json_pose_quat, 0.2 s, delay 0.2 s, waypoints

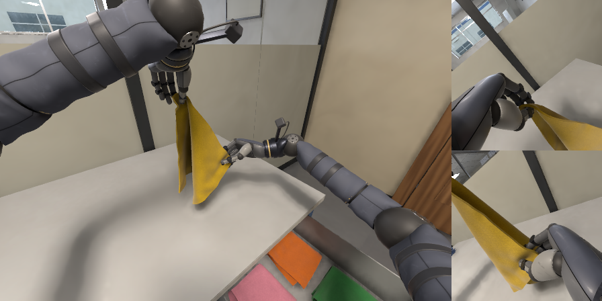R 622 -74 992, -38 85 -37, 89 45 11, 0, tips 15 42 123, 21 55 125, 2 49 125, -13 48 122, -27 50 109. L 612 34 1191, 32 3 -95, -90 -31 -31, 0, tips 17 -46 121, 23 -59 125, 4 -56 125, -13 -53 122, -28 -55 109. Base. Head -8 30. Camera 140 -13 1309, 86 -12 -50, -14 -99 0
{"right": {"position": [0.622, -0.074, 0.992], "rotation": [0.453, -0.407, -0.721, -0.331], "gripper": 0.000, "thumb": [0.015, 0.042, 0.123], "index": [0.021, 0.055, 0.125], "middle": [0.002, 0.049, 0.125], "ring": [-0.013, 0.048, 0.122], "little": [-0.027, 0.050, 0.109]}, "left": {"position": [0.612, 0.034, 1.191], "rotation": [0.107, -0.800, 0.578, -0.122], "gripper": 0.000, "thumb": [0.017, -0.046, 0.121], "index": [0.023, -0.059, 0.125], "middle": [0.004, -0.056, 0.125], "ring": [-0.013, -0.053, 0.122], "little": [-0.028, -0.055, 0.109]}, "base": [0.000, 0.000, 0.000], "head": [-0.141, 0.522]}

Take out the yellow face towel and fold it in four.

{"right": {"position": [0.636, -0.108, 1.007], "rotation": [0.359, -0.425, -0.774, -0.303], "thumb": [0.019, 0.070, 0.108], "index": [0.020, 0.040, 0.119], "middle": [0.005, 0.041, 0.120]}, "left": {"position": [0.593, 0.036, 1.186], "rotation": [0.106, -0.800, 0.578, -0.121], "thumb": [0.019, -0.067, 0.110], "index": [0.020, -0.042, 0.118], "middle": [0.004, -0.050, 0.122]}, "base": [0.000, 0.000, 0.001], "head": [-0.139, 0.525]}
